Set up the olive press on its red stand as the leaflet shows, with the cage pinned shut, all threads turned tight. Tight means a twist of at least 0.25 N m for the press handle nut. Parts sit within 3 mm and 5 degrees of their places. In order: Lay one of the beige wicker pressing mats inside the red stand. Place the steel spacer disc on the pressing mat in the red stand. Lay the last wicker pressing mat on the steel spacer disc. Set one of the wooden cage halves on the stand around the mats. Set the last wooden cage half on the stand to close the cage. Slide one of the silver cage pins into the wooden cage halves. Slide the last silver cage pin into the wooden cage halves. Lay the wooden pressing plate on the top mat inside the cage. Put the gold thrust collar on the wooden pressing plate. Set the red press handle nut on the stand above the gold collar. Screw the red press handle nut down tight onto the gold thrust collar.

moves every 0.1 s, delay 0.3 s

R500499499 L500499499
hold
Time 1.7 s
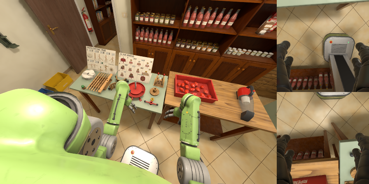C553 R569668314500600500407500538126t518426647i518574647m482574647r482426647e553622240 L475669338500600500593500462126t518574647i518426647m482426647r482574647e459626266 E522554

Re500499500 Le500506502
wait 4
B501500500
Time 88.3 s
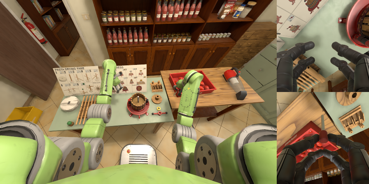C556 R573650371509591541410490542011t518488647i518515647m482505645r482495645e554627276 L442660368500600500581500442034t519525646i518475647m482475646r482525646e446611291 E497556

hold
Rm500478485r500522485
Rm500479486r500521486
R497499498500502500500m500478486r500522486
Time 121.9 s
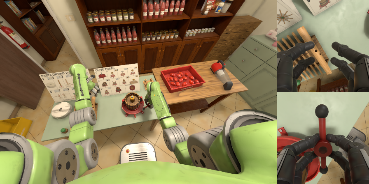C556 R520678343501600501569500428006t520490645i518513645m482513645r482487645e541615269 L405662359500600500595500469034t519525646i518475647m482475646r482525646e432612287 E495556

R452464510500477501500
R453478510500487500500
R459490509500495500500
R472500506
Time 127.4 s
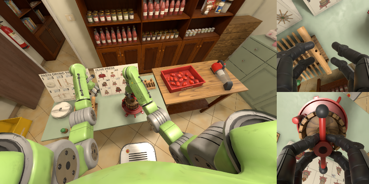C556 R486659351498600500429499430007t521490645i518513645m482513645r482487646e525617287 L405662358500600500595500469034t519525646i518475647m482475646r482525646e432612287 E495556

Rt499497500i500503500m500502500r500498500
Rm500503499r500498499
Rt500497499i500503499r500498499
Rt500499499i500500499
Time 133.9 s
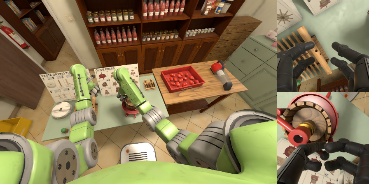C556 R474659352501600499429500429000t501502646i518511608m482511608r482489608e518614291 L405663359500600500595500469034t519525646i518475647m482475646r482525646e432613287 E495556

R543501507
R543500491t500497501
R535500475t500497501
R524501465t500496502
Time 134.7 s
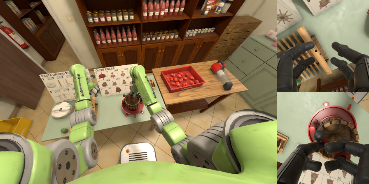C556 R497660349499600501429500429000t499498648i518511608m482511608r482489608e531619282 L405662358500600500595500469034t519525646i518475647m482475646r482525646e431613287 E495556

R460500493t501502499
R460500510t500503499e476491521
R468499525t500503498e476487528
R480499535t500503499 Le500497501
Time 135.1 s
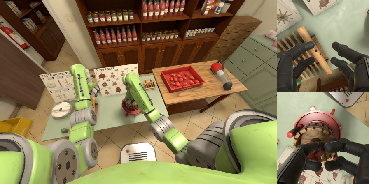C556 R484660340500600500429500429000t500497648i518511608m482511608r482489608e526620280 L405662359500600500595500469034t519525646i518475647m482475646r482525646e431613288 E495556

R498499540
R514499540t499500500
R530499531
R540500519t499497500
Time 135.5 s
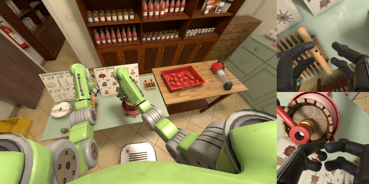C556 R475660353501600499429500429000t501503646i518511608m482511608r482489608e518613292 L405662359500600500595500469034t519525646i518475647m482475646r482525646e432612287 E495556

R543501501t500497501
R541500486
R532500471t500496501
R519501461
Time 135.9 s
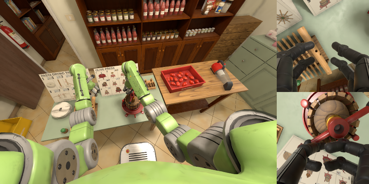C556 R489660362500600499429499429000t500502645i518511608m482511608r482489608e524614294 L405662358500600500595500469034t519525646i518475647m482475646r482525646e432612286 E495556

R502501458
R487500460t500498502
R472500469
R462500482t501500501
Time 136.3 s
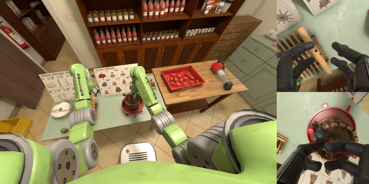C556 R497660348499600501429500429000t500497647i518511608m482511608r482489608e531619281 L405662358500600500595500469034t519525646i518475647m482475646r482525646e431612287 E495556

R459500500t501503499
R461500515t501504498
R472500528t500505497
R485499537t500505497
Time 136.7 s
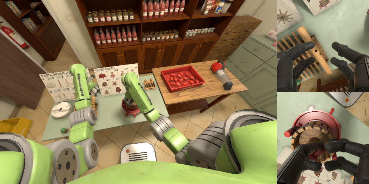C556 R482661340500600500429500429000t500496649i518511608m482511608r482489608e526620280 L405662359500600500595500469034t519525646i518475647m482475646r482525646e432612288 E495556

R503499540
R519499537
R534500527t499500500
R542500514t499499501
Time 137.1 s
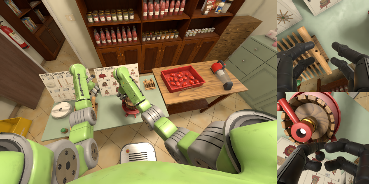C556 R475661355501600499429500429000t501503645i518511608m482511608r482489608e518614293 L405662358500600500595500469034t519525646i518475647m482475646r482525646e432612287 E495556

R543500496t499498501
R539500481t500496502
R528501468
R515501459t500496502
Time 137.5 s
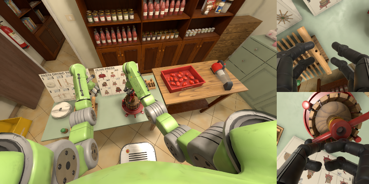C556 R490661361499600500429499429000t500504645i518511608m482511608r482489608e525615294 L405662358500600500595500469034t519525646i518475647m482475646r482525646e432612286 E495556

R497501458t500498501
R481500462
R468500473t501500500
R460501486t501502500e483496504
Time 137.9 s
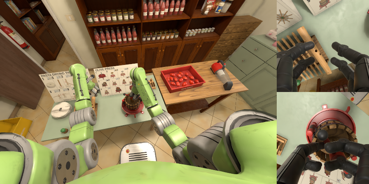C556 R496661346499600501429500429000t500498647i518511608m482511608r482489608e531621280 L405662358500600500595500469034t519525646i518475647m482475646r482525646e431612287 E495556

R459500504e477491515
R464500519t500503499
R476500532
R490499540t500502499
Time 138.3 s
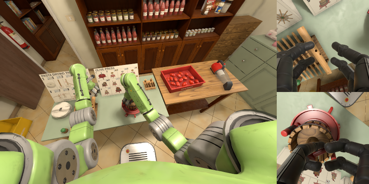C556 R481662341500600500429500429000t501498648i518511608m482511608r482489608e525619281 L405662359500600500595500469034t519525646i518475647m482475646r482525646e432612287 E495556

R508498540
R524499535t499500500
R537500523t499499500
R543500510t499498500
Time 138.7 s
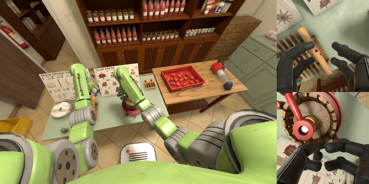C556 R476661356501600499429500429000t501502646i518511608m482511608r482489608e518614294 L405662358500600500595500469034t519525646i518475647m482475646r482525646e432612287 E495556

R538500497t500497501
R528500490
R515501492t500496501
Rt500497501
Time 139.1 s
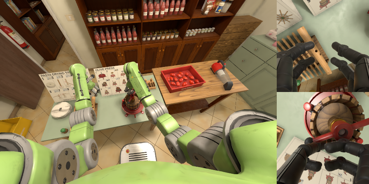C556 R491661362499600500429499429000t500503645i518511608m482511608r482489608e525615294 L405661358500600500595500469034t519525646i518475647m482475646r482525646e432612287 E495556

hold
hold
Rt501500500
R503499496t501501500
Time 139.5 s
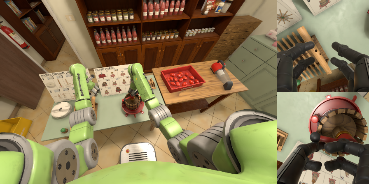C556 R494662360500600500429500429000t500499647i518511608m482511608r482489608e527616292 L405661358500600500595500469034t519525646i518475647m482475646r482525646e432612287 E495556

R505499495
R505500494t500502500
R504500495
R504499495
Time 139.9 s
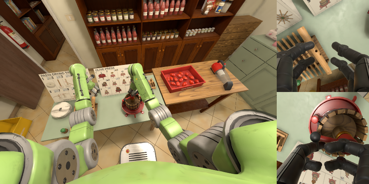C556 R495662359500600500429500429000t500499647i518511608m482511608r482489608e528617291 L405661358500600500595500469034t519525646i518475647m482475646r482525646e432612287 E495556

R504499495
R504500494
R504500493
R504499493
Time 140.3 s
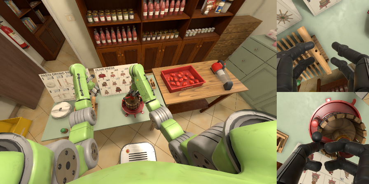C556 R496662358500600500429500429000t500501647i518511608m482511608r482489608e529617289 L405661358500600500595500469034t519525646i518475647m482475646r482525646e432612287 E495556

R504499494
R503499494t500500499
R503500494
R503500493t501500499
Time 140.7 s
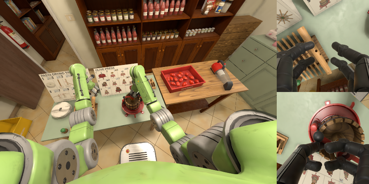C556 R498662355500600500429500429000t500500647i518511608m482511608r482489608e530618287 L405661358500600500595500469034t519525646i518475647m482475646r482525646e432612287 E495556

R503500492
R504500490t501503499
R504500489
R503499498500500500500
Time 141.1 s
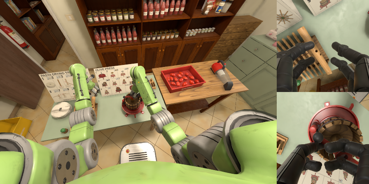C556 R498662353500600500429500429000t500497647i518511608m482511608r482489608e531619285 L405662358500600500595500469034t519525646i518475647m482475646r482525646e432612286 E495556

hold
Rt502508497
Rt502508497
Rt502509497
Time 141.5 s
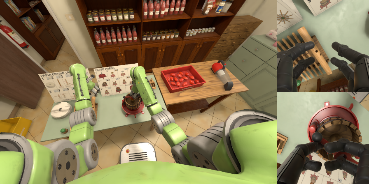C556 R498661353500600501430500429000t499496648i518511608m482511608r482489608e531619285 L405662358500600500595500469034t519525646i518475647m482475646r482525646e432612286 E495556

R502499496
R502498497t502509497
R501495501499501500500
R500489505t503509496
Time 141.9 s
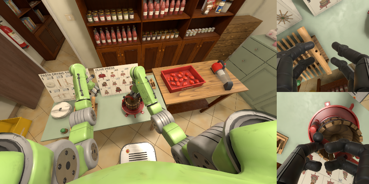C556 R498661353500600501430500429000t499498648i518511608m482511608r482489608e531619285 L405662358500600500595500469034t519525646i518475647m482475646r482525646e432612286 E495556

R503477505
R512470503t501502499
R532475500t499495502
R551483498t498494503
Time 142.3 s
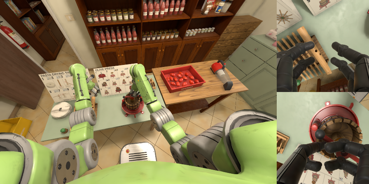C556 R498656356500600500429500429000t502506644i518511608m482511608r482489608e530615288 L405661358500600500595500469034t519525646i518475647m482475646r482525646e432612287 E495556

R561487496
R562488496500500500500
R555490496t500499500
R545492497
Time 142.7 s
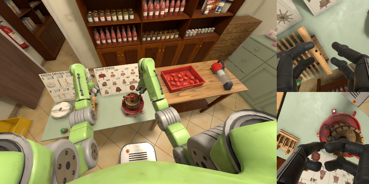C556 R517648356499600500429500429000t500501647i518511608m482511608r482489608e538610285 L405662358500600500595500469034t519525646i518475647m482475646r482525646e432612287 E495556

R532494498
R520496498
R510498498e503490497 Le500501501
hold
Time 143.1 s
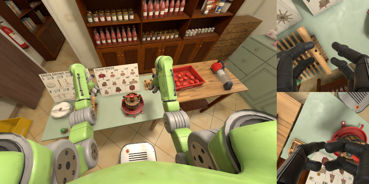C556 R536644355499600500429499429000t500500647i518511608m482511608r482489608e544608282 L405661359500600500595500469034t519525646i518475647m482475646r482525646e431612287 E495556

hold
hold
hold
hold
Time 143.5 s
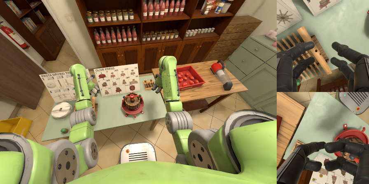C556 R539645355499600500429500429000t500500647i518511608m482511608r482489608e545606281 L405662358500600500595500469034t519525646i518475647m482475646r482525646e432613287 E495556

R500500500
hold
R500499499
hold
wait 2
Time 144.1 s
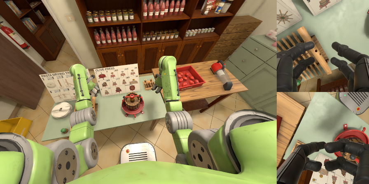C556 R538645355500600500429500429000t500500647i518511608m482511608r482489608e545606281 L405662358500600500595500469034t519525646i518475647m482475646r482525646e432613287 E495556

hold
hold
hold
hold
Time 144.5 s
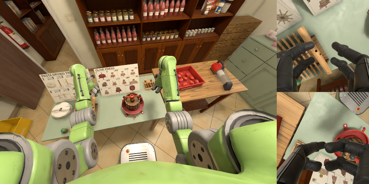C556 R538645355500600500429500429000t500500647i518511608m482511608r482489608e545606281 L405662358500600500595500469034t519525646i518475647m482475646r482525646e432613287 E495556

hold
hold
hold
hold
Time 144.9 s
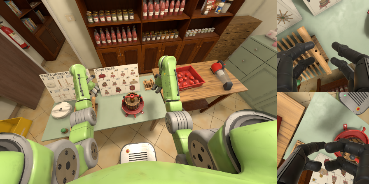C556 R538645355500600500429500429000t500500647i518511608m482511608r482489608e545606281 L405662358500600500595500469034t519525646i518475647m482475646r482525646e432613287 E495556

done
